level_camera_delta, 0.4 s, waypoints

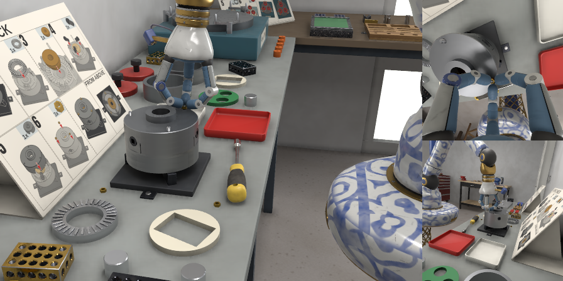R -48 312 814, -10 99 -10, 87 14 47, 9, tips 0 -12 133, 11 6 133, -11 7 132. Base. Camera 426, 0 42 91, 100 0 0

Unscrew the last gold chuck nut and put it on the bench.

R501502500502484502493t500501499i495497499m504498499 B500500500
